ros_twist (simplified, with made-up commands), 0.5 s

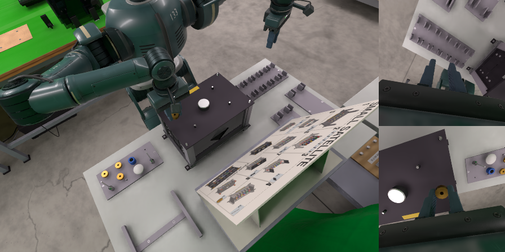R 354 -121 227, 0 0 -100, -4 -100 0, 24. L 320 352 238, 0 0 -100, 31 -95 0, 27. Base. Camera 731 -255 763, -49 23 -84, 57 81 -11

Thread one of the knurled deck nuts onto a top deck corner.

right_twist: {linear: {x: 0.086, y: 0.229, z: -0.001}, angular: {x: -0.01, y: 0.01, z: 0.99}}
right_gripper: {position: 0.000}
left_twist: {linear: {x: 0.000, y: 0.000, z: 0.000}, angular: {x: 0.00, y: 0.00, z: 0.00}}
left_gripper: {position: 0.027}
cmd_vel: {linear: {x: 0.000, y: 0.000}, angular: {z: 0.000}}
